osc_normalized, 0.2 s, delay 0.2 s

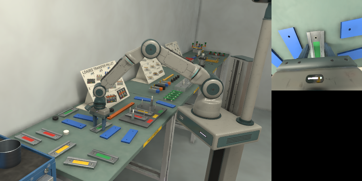R 605 -236 13, -1 0 -100, 56 -83 0, 52. Base. Camera 944 1000 691, -38 -86 -33, -92 39 7

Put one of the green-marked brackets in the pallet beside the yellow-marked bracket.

[-0.013, -0.006, 0.166, 0.000, 0.000, 0.000, 0.24, 0.000, 0.000, 0.000]
